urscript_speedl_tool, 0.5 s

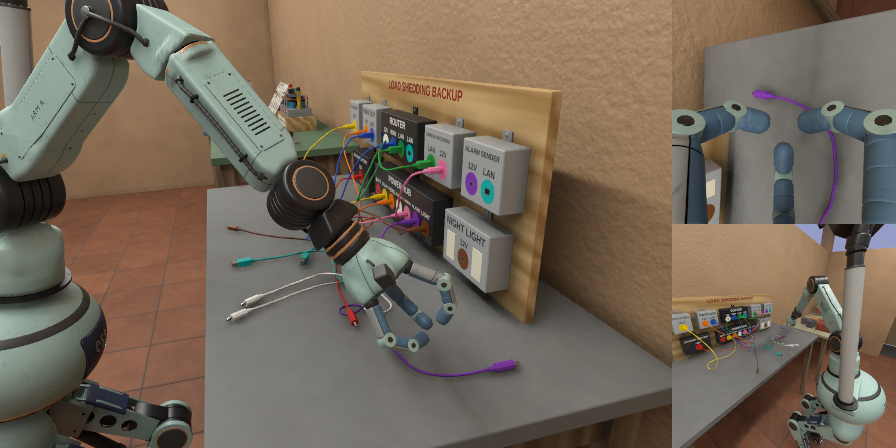R 116 354 521, 68 70 -22, -67 71 21, 27, tips 0 -22 133, 19 11 132, -19 10 132. Base. Camera 424, -1 35 93, 100 4 0

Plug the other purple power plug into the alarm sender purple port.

speedl(in_tool([-0.008, -0.041, 0.049, -0.02, -0.49, -0.48]), a=5)
rq_move(207)
set_thumb([0.000, 0.000, 0.000])
set_index([0.000, 0.000, 0.000])
set_middle([0.000, 0.000, 0.000])
set_base([0.000, 0.000, 0.000])
